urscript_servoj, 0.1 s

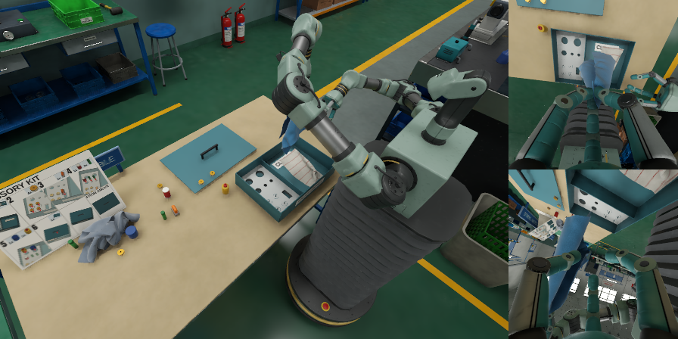R joints 61 55 -58 112 -83 68 31, 453 -109 310, 1 85 -53, -99 6 8, 43, tips 0 -30 146, 26 15 146, -26 15 147. L joints 119 13 -93 75 -108 125 -33, 509 40 480, 0 0 -100, 60 -80 0, 0, tips 0 9 148, 4 -3 148, -6 -4 149. Torso joints 455. Base. Camera 18 794 1062, 42 -48 -77, -70 -71 5
servoj([1.0643, 0.9558, -1.0125, 1.9471, -1.4435, 1.1838, 0.5385]) # right
rq_move(177) # right
set_thumb([0.000, -0.030, 0.146]) # right
set_index([0.026, 0.015, 0.146]) # right
set_middle([-0.026, 0.015, 0.147]) # right
servoj([2.0777, 0.2341, -1.6242, 1.3136, -1.8786, 2.1839, -0.5813]) # left
rq_move(255) # left
set_thumb([0.000, 0.009, 0.148]) # left
set_index([0.004, -0.003, 0.148]) # left
set_middle([-0.006, -0.004, 0.149]) # left
set_torso([0.455])
set_base([0.000, 0.000, 0.0000])

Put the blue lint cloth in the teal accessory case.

servoj([1.0388, 0.9383, -0.9951, 1.9578, -1.4231, 1.1393, 0.5773]) # right
rq_move(200) # right
set_thumb([0.000, -0.026, 0.145]) # right
set_index([0.021, 0.012, 0.145]) # right
set_middle([-0.020, 0.012, 0.145]) # right
rq_move(243) # left
set_thumb([0.000, -0.006, 0.140]) # left
set_index([-0.012, 0.007, 0.136]) # left
set_middle([0.012, 0.007, 0.136]) # left
